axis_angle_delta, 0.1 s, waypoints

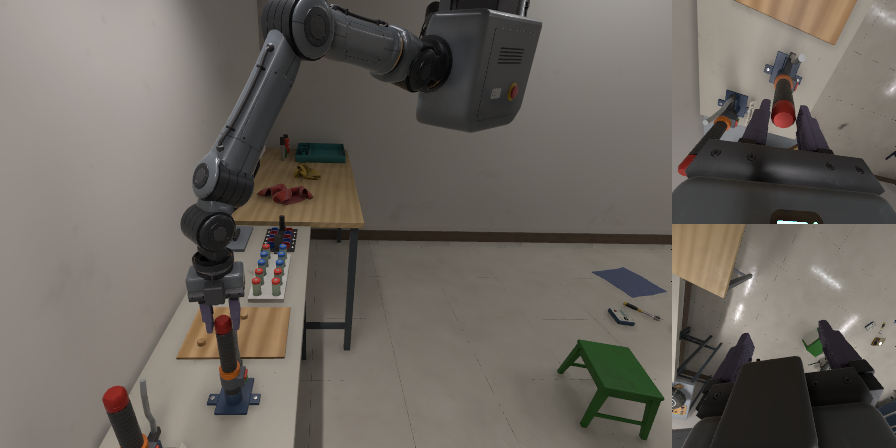R 448 -431 1351, 0 0 -100, 0 -100 0, 94. L 6 780 1008, -1 0 -100, -51 -86 1, 38. Base. Camera -512 975 1487, 65 -61 -45, -67 -74 3

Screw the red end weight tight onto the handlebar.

right position: 0.0 0.0 0.0
left position: 0.1 0.0 0.0; rotation: 0.02 -0.03 1.00 15.8
base: 0.0 0.0 0.0
